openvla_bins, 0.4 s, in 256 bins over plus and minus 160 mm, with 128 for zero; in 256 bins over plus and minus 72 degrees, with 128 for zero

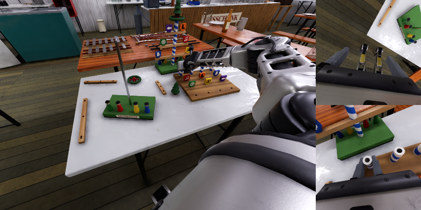R 156 -240 782, -13 -8 99, 98 -12 12, 22. L -306 -17 153, 0 71 71, 79 -43 43, 110. Base. Head -38 45. Camera 450, 0 -71 -71

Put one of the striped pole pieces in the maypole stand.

113 109 90 128 122 121 0 128 128 128 128 128 128 255 128 128 128 128 128
